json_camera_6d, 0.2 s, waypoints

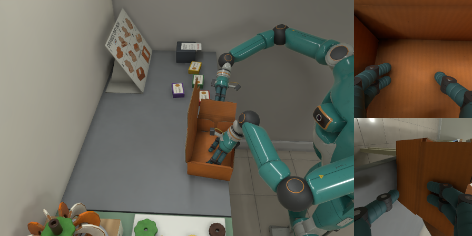R 172 -38 1284, -21 94 -27, 0 -28 -96, 44, tips 0 -31 145, 12 30 146, -12 30 146. L 130 153 1166, -50 61 61, 19 -61 77, 70, tips 0 44 146, 12 -43 147, -12 -44 146. Base. Camera 920, 0 -74 -67
{"right": {"position": [0.172, -0.038, 1.284], "rotation": [0.977, 0.205, -0.056, 0.002, -0.275, -0.961], "gripper": 0.044, "thumb": [0.000, -0.031, 0.145], "index": [0.012, 0.030, 0.146], "middle": [-0.012, 0.030, 0.146]}, "left": {"position": [0.130, 0.153, 1.166], "rotation": [-0.846, -0.497, -0.193, 0.186, -0.614, 0.767], "gripper": 0.070, "thumb": [0.000, 0.044, 0.146], "index": [0.012, -0.043, 0.147], "middle": [-0.012, -0.044, 0.146]}, "base": [0.000, 0.000, 0.000]}

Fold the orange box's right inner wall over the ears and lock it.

{"right": {"position": [0.162, -0.015, 1.248], "rotation": [0.977, 0.201, -0.064, -0.019, -0.218, -0.976], "gripper": 0.044, "thumb": [0.000, -0.032, 0.145], "index": [0.012, 0.030, 0.146], "middle": [-0.012, 0.031, 0.146]}, "left": {"position": [0.130, 0.164, 1.175], "rotation": [-0.853, -0.487, -0.187, 0.197, -0.633, 0.748], "gripper": 0.069, "thumb": [0.000, 0.046, 0.145], "index": [0.012, -0.043, 0.147], "middle": [-0.012, -0.038, 0.148]}, "base": [0.000, 0.000, 0.000]}
